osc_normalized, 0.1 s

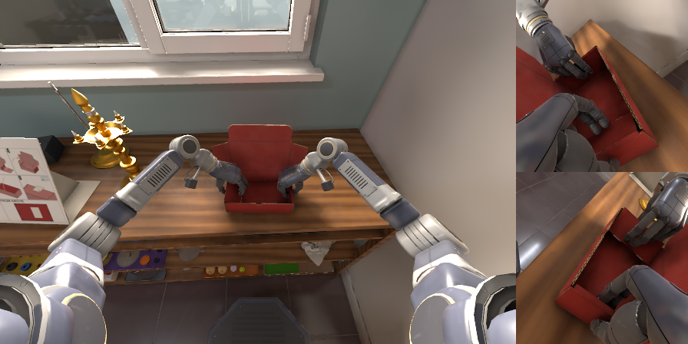R 500 -115 36, 0 -6 -100, 0 100 -6, 3, tips 13 34 123, 22 52 125, 5 52 124, -10 43 56, -22 41 52. L 502 93 53, 0 -2 -100, -2 100 -2, 42, tips 15 -18 125, 24 -75 125, 6 -75 126, -10 -40 66, -22 -39 60. Base. Head 0 50. Camera 110 0 631, 64 0 -77, 0 -100 0

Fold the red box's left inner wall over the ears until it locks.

[0.000, 0.000, 0.000, 0.000, 0.000, 0.000, 1.00, 0.000, 0.000, 0.000, 0.000, 0.000, 0.000, 0.000, 0.000, 0.000, 0.000, 0.000, 0.000, 0.000, 0.000, 0.000, -0.001, -0.002, -0.002, 0.012, 0.001, -0.001, 0.15, 0.000, 0.000, 0.000, 0.000, 0.000, 0.000, 0.000, 0.000, 0.000, 0.000, 0.000, 0.000, 0.000, 0.000, 0.000, 0.000, 0.000, 0.000, 0.000, 0.000]
